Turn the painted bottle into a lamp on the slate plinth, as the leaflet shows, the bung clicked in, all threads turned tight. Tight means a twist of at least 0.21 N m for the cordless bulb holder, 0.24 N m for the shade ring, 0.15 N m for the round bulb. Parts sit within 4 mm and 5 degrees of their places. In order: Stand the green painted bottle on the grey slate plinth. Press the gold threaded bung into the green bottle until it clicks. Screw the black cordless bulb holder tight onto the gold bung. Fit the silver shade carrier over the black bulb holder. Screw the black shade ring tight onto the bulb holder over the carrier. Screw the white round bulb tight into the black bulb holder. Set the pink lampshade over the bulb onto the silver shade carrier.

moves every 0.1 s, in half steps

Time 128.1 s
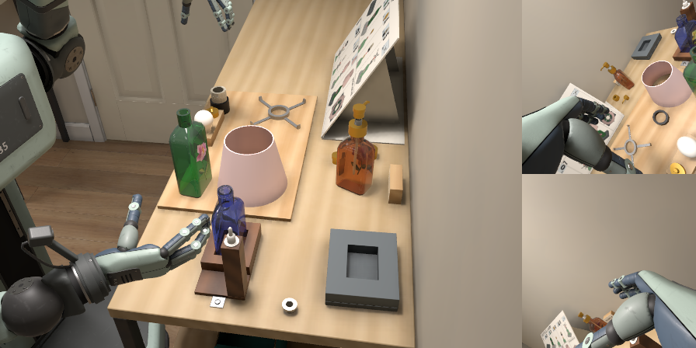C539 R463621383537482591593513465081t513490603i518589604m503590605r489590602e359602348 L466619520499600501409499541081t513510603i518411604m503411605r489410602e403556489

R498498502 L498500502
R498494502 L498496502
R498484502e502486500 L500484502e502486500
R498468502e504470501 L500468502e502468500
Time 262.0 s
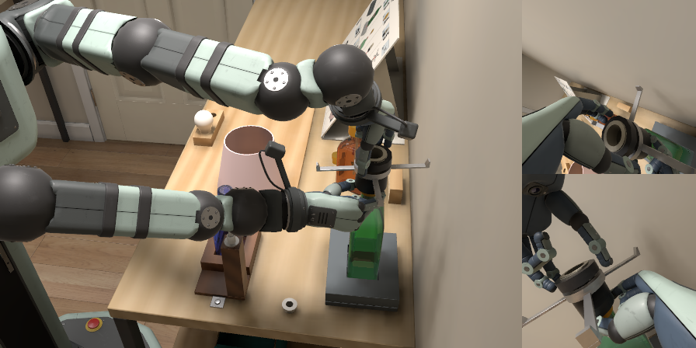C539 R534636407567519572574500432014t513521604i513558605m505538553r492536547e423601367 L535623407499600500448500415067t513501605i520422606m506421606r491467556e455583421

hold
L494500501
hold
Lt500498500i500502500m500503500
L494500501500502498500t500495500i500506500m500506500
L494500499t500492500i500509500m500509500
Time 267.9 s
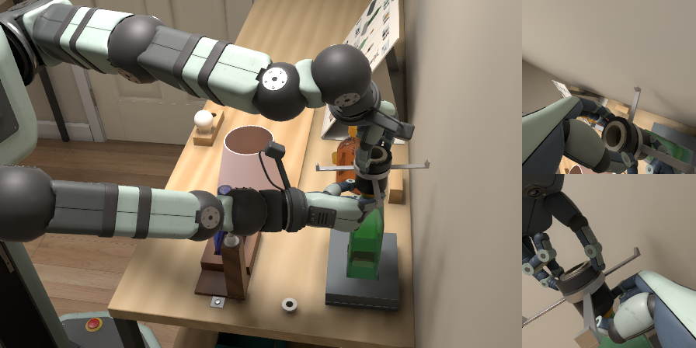C539 R534636407567519572573500432014t513521604i513558605m505538553r492536547e423601366 L535623407500600500444500417049t512492605i520431606m505431606r492467555e454582421

L498500504500550498500t501489499i499504499m500505498r500500498
L493498505502564500500t502482497i499508499m500510497e485394535
L494498501502570500500t501481497m500509498r500500497
L496498500500576498500t500479497i499511499m500511498
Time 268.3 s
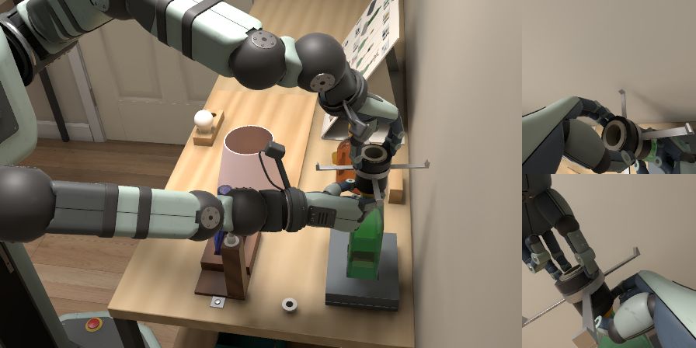C539 R534636407567519572574500432014t513521604i513558605m505538553r492536547e423601367 L535623407499600500411500454047t514491605i520431605m505431605r492466553e451561427

L496498500500590498500r500500498
L496498498500604500500t499480497r500500498
L496498498500612500500r500500498
L498498500498616500500
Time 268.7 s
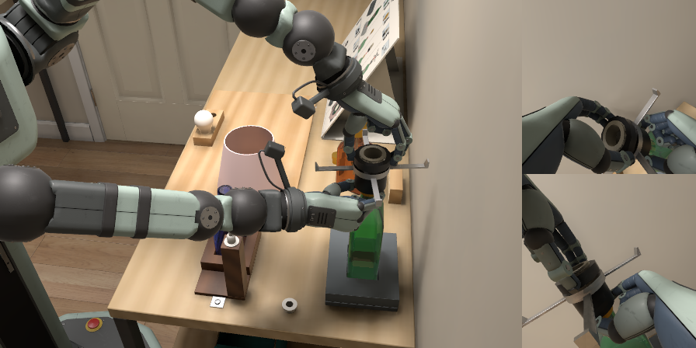C539 R534636407567519572573500432014t513521604i513558605m505538553r492536547e423601366 L534623407500600501404500528047t513490605i519431605m505431605r492466550e452547446

L498498500498616500500i500511499r500500498
L498498500500616500500
L496498498500614500500
L496496498500612498500r500499499
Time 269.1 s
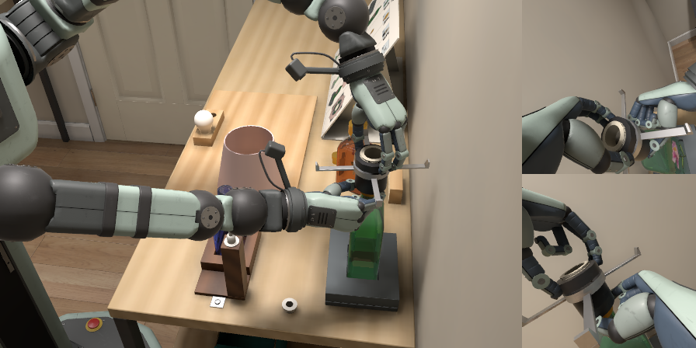C539 R534636407567519572573500432014t513521604i513558605m505538553r492536547e423601366 L535623407499600500447499585047t512491605i520431605m505431605r492466549e461554460

L496496500500596498500
L496498502500574498500e545608492
L496498502500542500500
Lr500499499
